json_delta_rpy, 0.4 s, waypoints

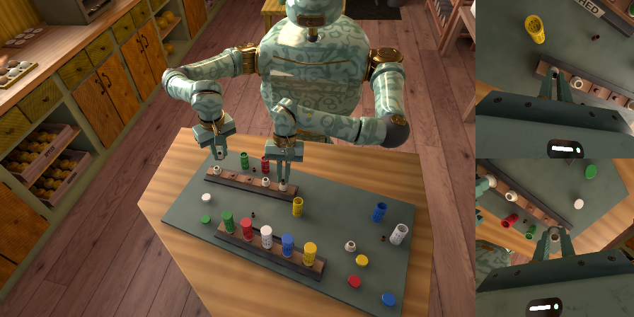R 553 -205 177, -1 0 -100, 72 -69 0, 20. L 532 -16 82, 34 4 -94, 11 -99 0, 10. Base. Camera 1092 89 808, -62 -27 -74, -29 95 -11

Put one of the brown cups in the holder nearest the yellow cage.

{"right": {"position": {"x": 0.1, "y": -0.5, "z": -0.1}, "rotation": {"roll": 0.0, "pitch": -0.1, "yaw": -0.3}, "grip": 0.14}, "left": {"position": {"x": 0.6, "y": 0.8, "z": -18.0}, "rotation": {"roll": 0.1, "pitch": 0.1, "yaw": 0.5}, "grip": 0.07}, "base": {"forward": 0.1, "left": -0.6, "turn_left": 0.0}}
